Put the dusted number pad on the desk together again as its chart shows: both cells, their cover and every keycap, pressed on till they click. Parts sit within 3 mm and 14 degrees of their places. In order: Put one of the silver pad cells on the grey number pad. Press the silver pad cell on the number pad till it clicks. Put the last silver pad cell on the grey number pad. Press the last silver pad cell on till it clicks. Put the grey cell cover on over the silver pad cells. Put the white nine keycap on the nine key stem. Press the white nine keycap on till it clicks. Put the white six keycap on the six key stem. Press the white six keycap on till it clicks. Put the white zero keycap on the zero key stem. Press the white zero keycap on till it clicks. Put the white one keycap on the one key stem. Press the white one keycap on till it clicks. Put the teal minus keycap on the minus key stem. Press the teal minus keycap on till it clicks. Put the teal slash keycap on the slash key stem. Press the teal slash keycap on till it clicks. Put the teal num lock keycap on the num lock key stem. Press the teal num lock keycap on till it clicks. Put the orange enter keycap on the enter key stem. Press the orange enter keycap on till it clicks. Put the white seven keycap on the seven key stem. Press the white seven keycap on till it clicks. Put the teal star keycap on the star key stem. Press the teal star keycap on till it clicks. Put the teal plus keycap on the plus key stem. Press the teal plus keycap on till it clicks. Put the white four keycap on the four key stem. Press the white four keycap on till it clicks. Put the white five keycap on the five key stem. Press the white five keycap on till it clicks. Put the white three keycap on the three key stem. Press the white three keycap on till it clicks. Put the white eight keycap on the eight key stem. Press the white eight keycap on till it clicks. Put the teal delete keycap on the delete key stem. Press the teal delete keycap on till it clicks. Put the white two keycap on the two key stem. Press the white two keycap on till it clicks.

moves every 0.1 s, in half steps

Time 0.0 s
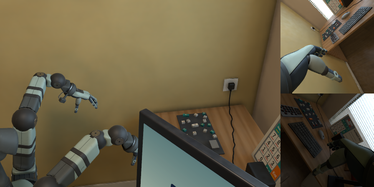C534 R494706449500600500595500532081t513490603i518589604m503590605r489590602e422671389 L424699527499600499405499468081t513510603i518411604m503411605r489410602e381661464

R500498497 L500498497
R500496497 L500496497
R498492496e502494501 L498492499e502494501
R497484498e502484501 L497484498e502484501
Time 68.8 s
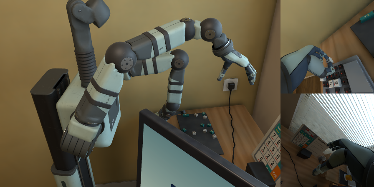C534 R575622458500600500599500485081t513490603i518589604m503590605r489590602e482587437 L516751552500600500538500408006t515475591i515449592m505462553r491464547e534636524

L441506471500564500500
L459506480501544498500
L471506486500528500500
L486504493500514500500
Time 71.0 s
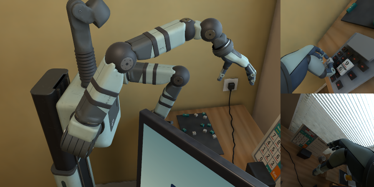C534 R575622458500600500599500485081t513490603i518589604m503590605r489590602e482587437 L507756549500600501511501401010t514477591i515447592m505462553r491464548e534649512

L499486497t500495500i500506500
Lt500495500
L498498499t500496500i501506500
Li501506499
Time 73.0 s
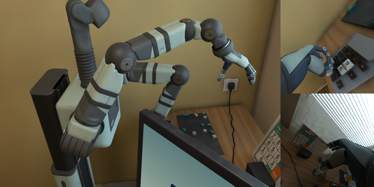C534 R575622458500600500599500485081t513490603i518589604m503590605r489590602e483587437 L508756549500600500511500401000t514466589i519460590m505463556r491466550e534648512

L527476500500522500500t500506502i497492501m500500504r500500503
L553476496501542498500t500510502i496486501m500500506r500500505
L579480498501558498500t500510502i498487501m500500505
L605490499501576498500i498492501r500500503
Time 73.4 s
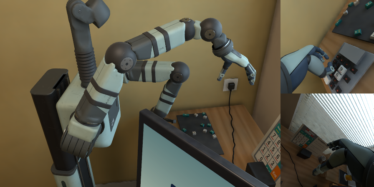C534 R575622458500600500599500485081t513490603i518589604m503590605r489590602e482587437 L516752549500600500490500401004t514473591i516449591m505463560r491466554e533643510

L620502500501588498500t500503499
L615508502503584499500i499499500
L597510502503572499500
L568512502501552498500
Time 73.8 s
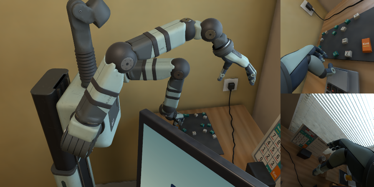C534 R575622458500600500599500485081t513490603i518589604m503590605r489590602e482587437 L542753550500600500433500426011t514477591i514444592m505463562r491466556e534641514

L542510500501534498500
L519506498500516500500
hold
hold
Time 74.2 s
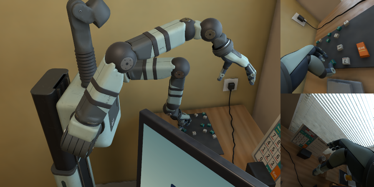C534 R575622458500600500599500485081t513490603i518589604m503590605r489590602e482587437 L548755550500600500422500437011t514477590i514444592m505463562r491466556e534641516

hold
hold
hold
L496500498
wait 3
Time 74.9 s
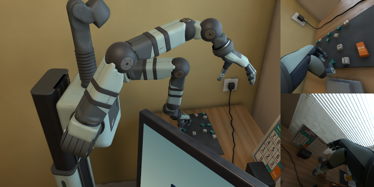C534 R575622458500600500599500485081t513490603i518589604m503590605r489590602e482587437 L547755550500600500422500437011t514477590i514444592m505463562r491466556e534642516

L499508502500502500500
L501518507501504498500
L499522506
L499520502
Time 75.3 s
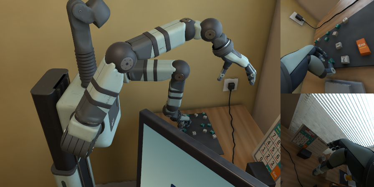C534 R575622458500600500599500485081t513490603i518589604m503590605r489590602e482587437 L548759551501600500421501439011t514477590i514444592m505463562r491466556e535645517

L499512497
L496508498t500498500i500502500
Lt500495500i501505500
L498500499
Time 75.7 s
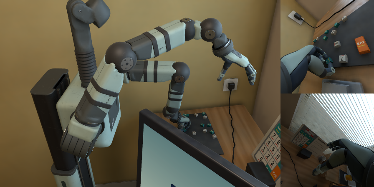C534 R575622458500600500599500485081t513490603i518589604m503590605r489590602e482587437 L548761551501600500421501439007t514475591i515447592m505463562r491466556e535647517

Li501505500
Lt500502499i500501499
Lt500499498i500503498m500500499r500500499
Lt501496497i501505497m500500497r500500497
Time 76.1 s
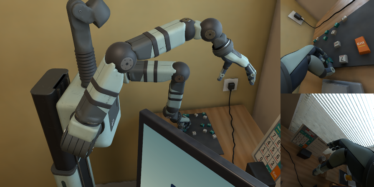C534 R575622458500600500599500485081t513490603i518589604m503590605r489590602e482587437 L548761551501600500421501439007t514475590i515449591m505463562r491466555e535647517

Lt501494498
L498496499t501494498i501506498m500500497r500500498
L498488499m500500497r500500498
L496476498500502500500r500500498
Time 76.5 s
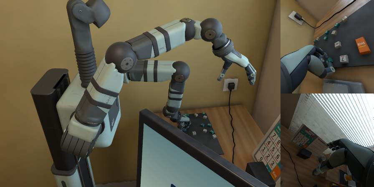C534 R575622458500600500599500485081t513490603i518589604m503590605r489590602e482587437 L548759551500600500421500439006t515475590i515449592m506463557r491466552e535647517

L495464496500508500500t501493498i501507497m500500497r500500498
L490460493500518500500
L485462490500536500500m500500498r500500498
L477470487500550500500t500493497m500500498
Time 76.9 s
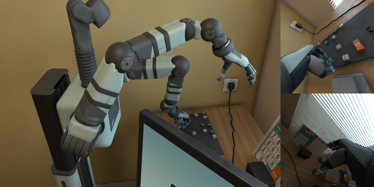C534 R575622458500600500599500485081t513490603i518589604m503590605r489590602e482587437 L546752549500600500411500454006t515475591i515449592m506463555r491466550e534640517

L476482486500554500500
L476492486500554500500m500499498r500499498
L476498486503554499500e508538526
L476500486501556498500e506548547
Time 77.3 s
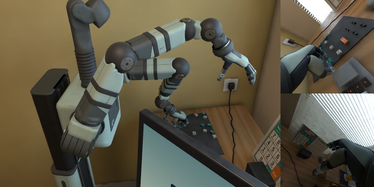C534 R575622458500600500599500485081t513490603i518589604m503590605r489590602e482587437 L541751547500600500401500487007t515475591i515449592m506462553r491465548e535643519

Re504504500 L476500486500560500500e505552554
L474498485500562500500r500499499e499548553
L471500482500570500500e497522576
L466498479500582500500e494492595
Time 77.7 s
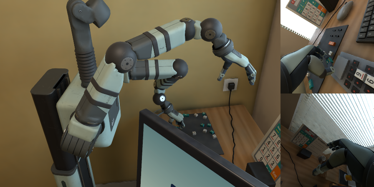C534 R575622458500600500599500485081t513490603i518589604m503590605r489590602e483587437 L537751544500600501405499531007t515475591i515449592m506462553r491464547e535651531

L462500477498588499500e489478597
Re504502500 L462500477498588499500e486470575
L462500477500588500500e488474548
L463502476502586501500e497484512
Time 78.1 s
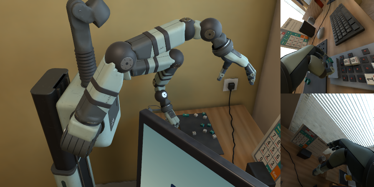C534 R575622458500600500599500485081t513490603i518589604m503590605r489590602e483587437 L529751538501600500448500585007t515475591i515449592m506462553r491464547e532646546

L468504478501578503500e504500482
L473508483501566503500e510510465
L477508487499546502500
L485506490500530500500e503504488
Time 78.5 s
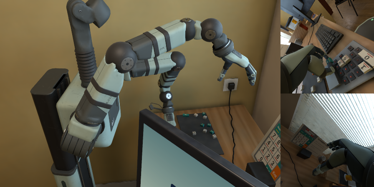C534 R575622458500600500599500485081t513490603i518589604m503590605r489590602e483587437 L524752535500600500487500599007t515475591i515449592m506462553r491464547e533647542

hold
L496500498500504500500
hold
hold
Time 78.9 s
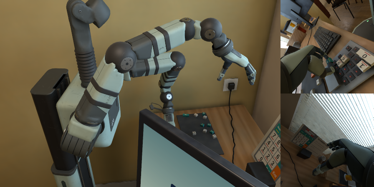C534 R575622458500600500599500485081t513490603i518589604m503590605r489590602e483587437 L524753535500600500491500600007t515475591i515449592m506462553r491464547e533647542

L499508497500498500500
L497516496500496500500
L496518498
L498514499
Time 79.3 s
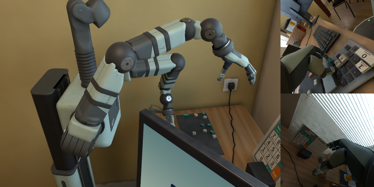C534 R575622458500600500599500485081t513490603i518589604m503590605r489590602e483587437 L524756534500600500489500599007t515475591i515449592m506462553r491464547e533649542

L498508499
L498504499t501495498i501505498
L498502499t500498499i500502499
Lt500501500i500499500
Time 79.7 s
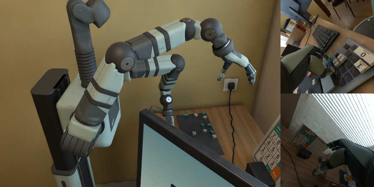C534 R575622458500600500599500485081t513490603i518589604m503590605r489590602e483587437 L524757535500600500489500599007t515475591i515449592m506462553r491464547e533651543

hold
Lt500501500i500499500
Lt500502500i500499500
Li500498500
L499490497t500501500i500498500m500500502r500501501
L499484497t500498500i500503500m500501510r500502509
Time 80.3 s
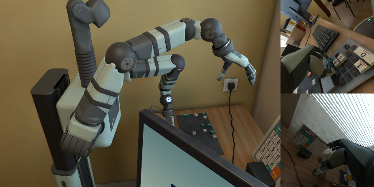C534 R575622458500600500599500485081t513490603i518589604m503590605r489590602e483587437 L524757535500600500489500599010t515477591i515446592m506462553r491464547e533650542

L498486499t500495500i500506500
Lt500495500
Lt500496500i501506500
Li501506500
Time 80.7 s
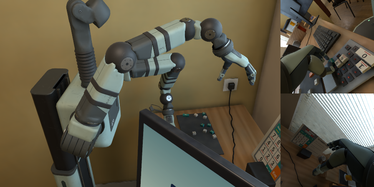C534 R575622458500600500599500485081t513490603i518589604m503590605r489590602e483587437 L524755535500600500489500599002t515472591i515453592m506463562r491466555e533649542

Lt500498499i501505499
Lt500497500
Lt500496500
Lt500496500i500501500
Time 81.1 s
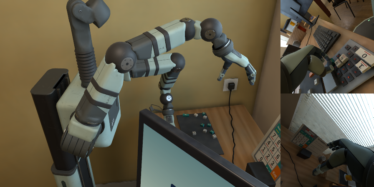C534 R575622458500600500599500485081t513490603i518589604m503590605r489590602e483587437 L524755535500600500489500599000t515469591i516457591m506463562r491466556e533649542

L498506499t500495500
L498512499t500495500
L498516499t500498499i500503499
L498520499t501497498i501505498m500500498r500500498
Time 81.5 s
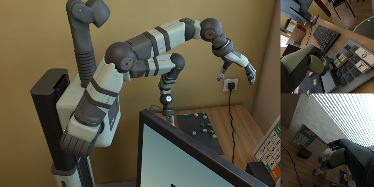C534 R574621458500600500599500485081t513490603i518589604m503590605r489590602e483587437 L524756534500600500489501599000t514466590i516457591m506463562r491466556e533650543

Lt501494496i501507496m500500497
Li501506497r500500497
L497516501t501494498m500500497
Lr500500498
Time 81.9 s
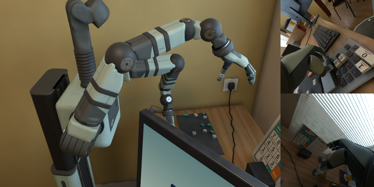C534 R574622458500600500599500485081t513490603i518589604m503590605r489590602e483587437 L524757534500600499489501599000t514467588i518459589m506463559r491466552e533651543

L497512501m500500497r500500498
L497502501r500500498
L499492502t501494499m500500498r500500498
L510482507500492500500t501498500i499501500m500500501r501500500
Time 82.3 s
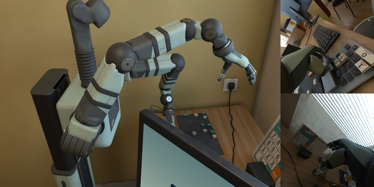C534 R575622458500600500599500485081t513490603i518589604m503590605r489590602e483587437 L524756535500600500489500599000t514466590i518459590m506463556r492466550e533650543

L525474512500480500500t500505501i498493501m500500504r500500503
L549476523501462498500t500510501i498486501m500500505r500500505
L573480533501448498500t500510501i498487501m500500505
L600488546498432499500r500500503
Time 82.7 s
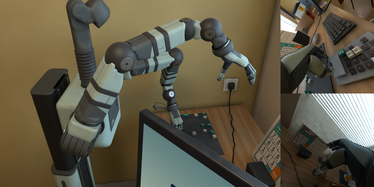C534 R574621458500600500599500485081t513490603i518589604m503590605r489590602e482587437 L536752541500600500460500592009t514476591i515446592m506463562r492466555e532644547

L618494554498424499500t500503500r500500501
L625500558500430500500
L623502557500442500500
L609506550501460498500
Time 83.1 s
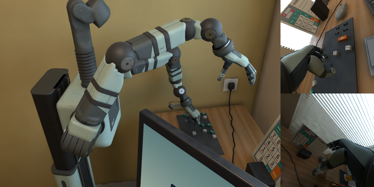C534 R575622458500600500599500485081t513490603i518589604m503590605r489590602e483587437 L559752552499600500425500566011t514477591i515444592m506463563r492466555e529643554

L589510541501476498500
L564514528501488498500
L541512517
L516506508
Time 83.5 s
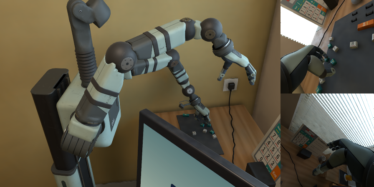C534 R575622458500600500599500485081t513490603i518589604m503590605r489590602e482587437 L574755560500600500418500557011t514477591i515444592m506463563r492466555e528650556

L504502502
hold
hold
L498508495500502500500
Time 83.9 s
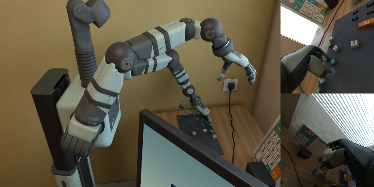C534 R575622458500600500599500485081t513490603i518589604m503590605r489590602e482587437 L574756560500600500418500557011t514477591i515444592m506463563r492466555e528651557

L498518490
L500522491500502500500
L500518496
L498512499
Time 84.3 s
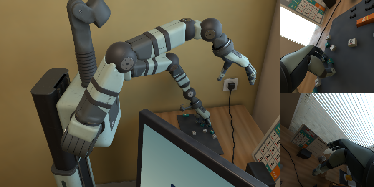C534 R575622458500600500599500485081t513490603i518589604m503590605r489590602e482587437 L575760559500600500419500558011t514477591i515444592m506463563r492466555e528655556

L496508498t500498500i500502500
Lt500495500i500505500
hold
Li501505500
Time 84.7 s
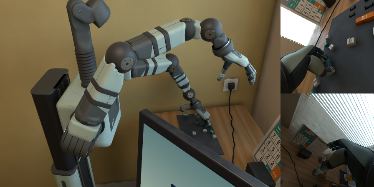C534 R575622458500600500599500485081t513490603i518589604m503590605r489590602e482587437 L575761559500600500419500558006t514474591i515447592m506463563r492466555e528657556

Lt500501499i500502499
Lt501499498i501504498m500500498r500500499
Lt501495497i501505496m500500497r500500497
Li501505497
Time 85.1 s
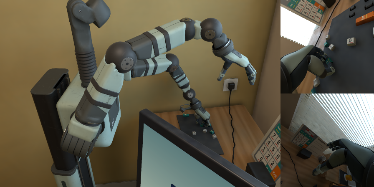C534 R575622458500600500599500485081t513490603i518589604m503590605r489590602e482587437 L575761559500600500419500558006t515475590i515449591m506463560r492466553e528657556

L498496499t500493498i501506498m500500497r500500498
L498486499r500500498
L494476499m500500497r500500498
L485464495t501493497r500500498
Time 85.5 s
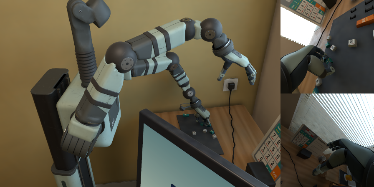C534 R575622458500600500599500485081t513490603i518589604m503590605r489590602e482587437 L574758559500600500419500558006t514475591i515449592m506463557r492466551e528654556

L470458492
L447458486i501507497m500500498r500500498
L425466480
L404480474500506500500
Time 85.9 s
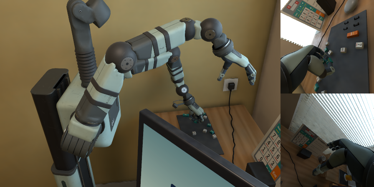C534 R575622458500600500599500485081t513490603i518589604m503590605r489590602e482587437 L562751555500600500419500558006t515475591i515449592m506463555r492466549e529643555

L390494471500514500500m500500498r500499498
L387500472502530501500
L393500473502546501500
L402502473500566500500
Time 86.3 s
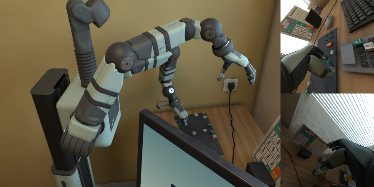C534 R575622458500600500599500485081t513490603i518589604m503590605r489590602e483587437 L540751549500600501436500577006t515475591i515449592m506463553r492465547e529641555

L410504475500578500500m500499499r500499500
L421506480502576501500
L437506483501564503500e504514487
L455506487499546502500e503506495
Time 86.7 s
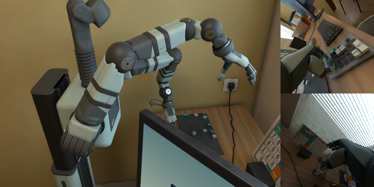C534 R575622458500600500599500485081t513490603i518589604m503590605r489590602e483587437 L525752545500600500481500598007t515475591i515449592m506462552r492464547e531645551

L470506492500530500500e503506495
L483504494500516500500
hold
hold
hold
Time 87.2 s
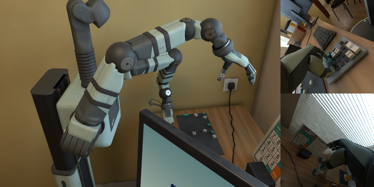C534 R575622458500600500599500485081t513490603i518589604m503590605r489590602e483587437 L523753544500600500491500600007t515475591i515449592m506462552r492464547e531646550

L498498499
L498500499
L498508499
L496516498
L497516501500502500500
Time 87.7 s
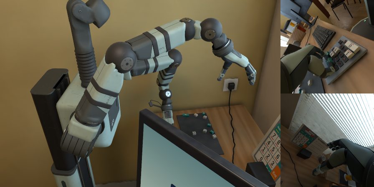C534 R575622458500600500599500485081t513490603i518589604m503590605r489590602e483587437 L523755544500600500491500600007t515475591i515449592m506462552r492464547e531648551

L497514501
L498510499
Lt500495498i501505497
L498502499t500498499i500502499
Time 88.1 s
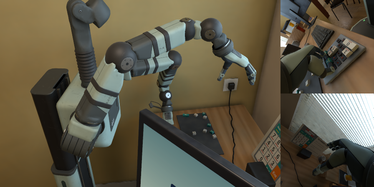C534 R575622458500600500599500485081t513490603i518589604m503590605r489590602e483587437 L523757544500600500492500600007t515475591i515449592m506462552r492464547e531650551

Lt500501500i500499500
hold
Lt500501500i500498500
Lt500502500
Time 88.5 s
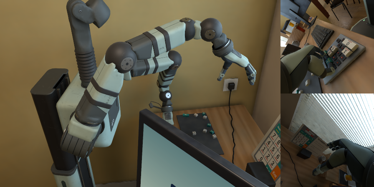C534 R575622458500600500599500485081t513490603i518589604m503590605r489590602e483587437 L523757544500600500492500600008t515476591i515448592m506462552r492464547e531650551

L497496496i500498500
L499490497t500501500i499497500
L501484498t500498500i500502500m500501510r500502508
L500486500t500495500i501505500
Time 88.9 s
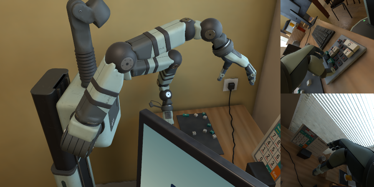C534 R575622458500600500599500485081t513490603i518589604m503590605r489590602e483587437 L523755544500600500492500600008t515476591i515448592m506464558r492466551e531649551

Lt500495500
Lt500496500i501505500
Li500505500r500500501
Lt500498500i500505500
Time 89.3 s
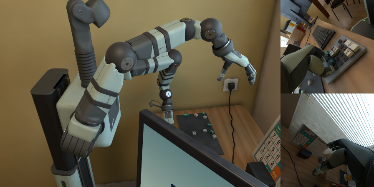C534 R575622458500600500599500485081t513490603i518589604m503590605r489590602e483587437 L523755544500600500492500600000t515471591i516454592m506463562r492466555e531648551

Lt500497500i500504500
Lt500496500
L496500498t500495499i500502499
L496506498t500495499
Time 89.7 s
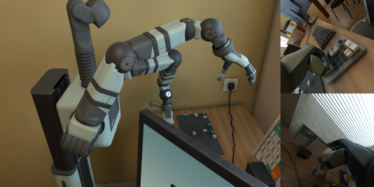C534 R575622458500600500599500485081t513490603i518589604m503590605r489590602e483587437 L523755544500600500492500600000t515467591i516457592m506463562r492466556e531648551

L499512497t500495500
L501514498t500499499i500502499
L500518500t501498498i501504498m500500499r500500499
L500518500t501495497i501506497m500500497r500500497
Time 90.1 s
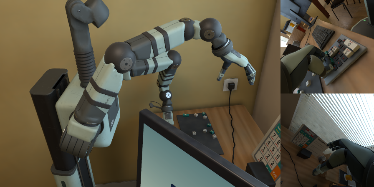C534 R574621458500600500599500485081t513490603i518589604m503590605r489590602e483587437 L523757544500600499492501600000t515467589i516458590m506463562r492466555e531650551

Li501506498
Lm500500497r500500498
Lm500500497r500500498
L496512503r500500498
L496502503m500500497r500500498
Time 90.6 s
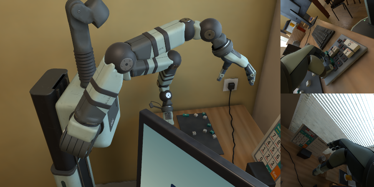C534 R574622458500600500599500485081t513490603i518589604m503590605r489590602e483587437 L523757543500600499492501600000t515467589i517459590m506463557r492466551e531650551

L498492504502498501500r500500498
L516484503502494501500t500498499i500500499m499500500r500499500
L539476501501486498500t500505501i499491500m499499503r500500503
L576474503501474498500t500510502i498486501m500500504r500500505
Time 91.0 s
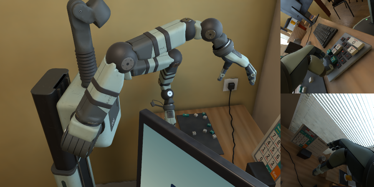C534 R575622458500600500599500485081t513490603i518589604m503590605r489590602e483587437 L527754544500600500487500599000t515468590i516456590m505463557r492466551e531647551

L610478506500460500500t500510502i498488501
L640488509498448499500i499493501m500500502
L653494514498440499500t500503499m500500503r500500501
L645496521498436499500t500501499
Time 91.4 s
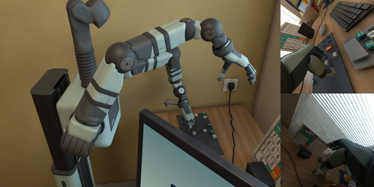C534 R575622458500600500599500485081t513490603i518589604m503590605r489590602e483587437 L554752547499600500454500589011t515477591i514444592m505463561r492466555e529644554

L627496526501434498500
L602500529501434498500
L580502532501436498500
L556508531501444498500
